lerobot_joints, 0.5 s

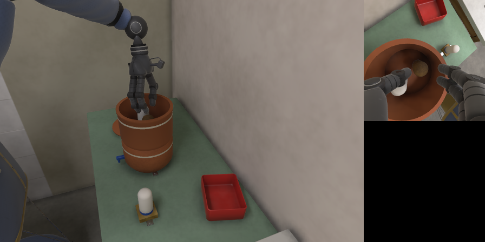R joints 149 2 -127 99 -73 53 -60, 664 15 304, 0 -28 -96, -68 -70 20, 57, tips 0 -40 176, 15 39 178, -15 40 178. Torso joints 377. Base. Camera 477 -759 761, 32 76 -56, 92 -38 1
{"j1.pos": 149.3, "j2.pos": 1.8, "j3.pos": -126.6, "j4.pos": 98.9, "j5.pos": -73.0, "j6.pos": 52.8, "j7.pos": -59.6, "grip.pos": 38, "thumb_x.pos": 0.0, "thumb_y.pos": -40.3, "thumb_z.pos": 176.4, "index_x.pos": 15.2, "index_y.pos": 39.3, "index_z.pos": 178.0, "middle_x.pos": -15.2, "middle_y.pos": 39.6, "middle_z.pos": 177.8, "t1.pos": 377.4, "forward.pos": 0.0, "left.pos": 0.0, "turn_left.pos": 0.0}

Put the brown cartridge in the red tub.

{"j1.pos": 151.3, "j2.pos": -6.1, "j3.pos": -131.7, "j4.pos": 97.4, "j5.pos": -74.1, "j6.pos": 54.9, "j7.pos": -33.4, "grip.pos": 38, "thumb_x.pos": 0.0, "thumb_y.pos": -40.3, "thumb_z.pos": 176.4, "index_x.pos": 15.2, "index_y.pos": 39.2, "index_z.pos": 178.0, "middle_x.pos": -15.2, "middle_y.pos": 39.5, "middle_z.pos": 177.9, "t1.pos": 377.8, "forward.pos": 0.0, "left.pos": 0.1, "turn_left.pos": 0.0}
